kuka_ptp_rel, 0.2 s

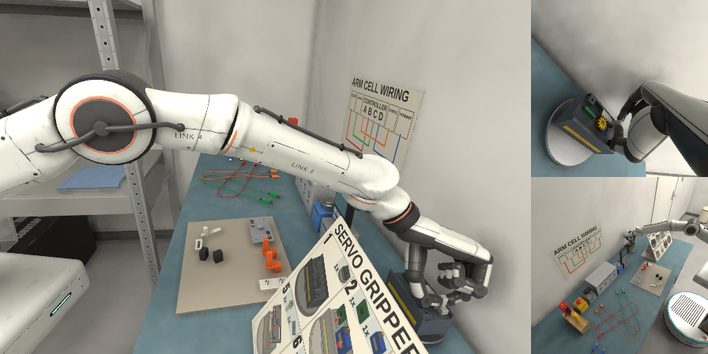R joints -20 61 53 -65 41 29, 911 184 87, 18 -42 -89, 98 17 12, 1, tips 24 49 154, 26 79 157, 9 64 89, -14 60 80, -31 59 73. Torso joints 573. Base. Camera 581 -190 518, -7 90 -44, 100 9 4

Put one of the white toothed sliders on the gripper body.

GRIP(3.8)
SET_thumb({thumb_x 0.3, thumb_y -3.2, thumb_z 0.1})
SET_index({index_x 0.0, index_y 2.5, index_z 0.2})
